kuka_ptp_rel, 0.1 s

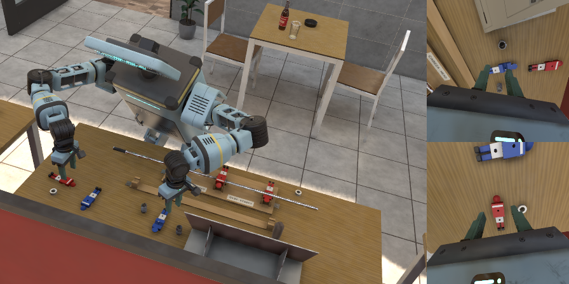R joints 129 21 -95 86 -81 88 -37, 550 -79 74, 0 1 -100, 98 20 0, 56. L joints -17 123 48 102 -69 82 -71, 500 367 116, 0 0 -100, 96 -27 0, 34. Torso joints 356. Base. Camera 1365 851 1274, -70 -30 -65, -48 87 12

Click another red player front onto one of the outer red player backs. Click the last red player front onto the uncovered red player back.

R: PTP_REL {A1 -0.04, A2 0.01, A3 -0.01, A4 -0.10, A5 0.00, A6 -0.01, A7 -0.11}
L: PTP_REL {A1 -0.09, A2 0.22, A3 0.01, A4 -0.19, A5 0.07, A6 0.05, A7 -0.03}
SET_base({forward 2.5, left -5.7, turn_left -0.93})
